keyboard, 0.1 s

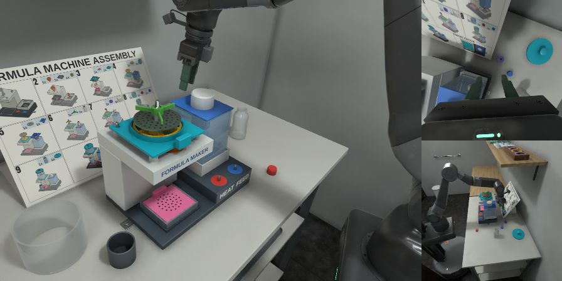R -36 304 762, -16 99 5, 30 0 95, 44. Base. Camera 516, 5 54 84, 100 -9 0

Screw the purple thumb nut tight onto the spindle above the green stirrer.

> a3 f22 w9 q3 l2
